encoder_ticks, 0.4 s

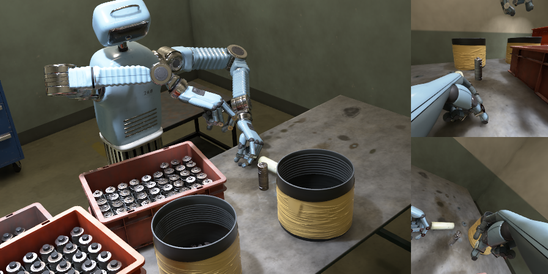R joints 118 62 -91 105 -86 41 -151, 571 23 1061, -3 -3 -100, 71 70 -4, 29, tips 16 67 126, 26 112 128, 7 112 127, -10 63 72, -21 60 63. L joints 8 79 -26 123 46 -17 67, 473 189 817, -6 -61 -79, -99 11 -1, 9, tips 17 -65 127, 16 -113 128, 7 -69 81, -9 -63 71, -21 -61 63. Torso joints 316. Camera 1718 -819 1793, -72 50 -47, 61 79 -10
3388,2755,1012,3239,1071,2518,330,29,16,67,126,26,112,128,7,112,127,-10,63,72,-21,60,63,2135,2942,1751,3450,2572,1854,2810,9,17,-65,127,16,-113,128,7,-69,81,-9,-63,71,-21,-61,63,316

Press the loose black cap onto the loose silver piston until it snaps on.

3388,2755,1012,3239,1070,2518,330,29,16,66,126,26,112,128,7,113,127,-10,63,72,-20,60,63,2062,2996,1868,3488,2584,1844,2880,7,17,-65,126,16,-112,127,6,-69,81,-9,-63,71,-20,-60,62,316
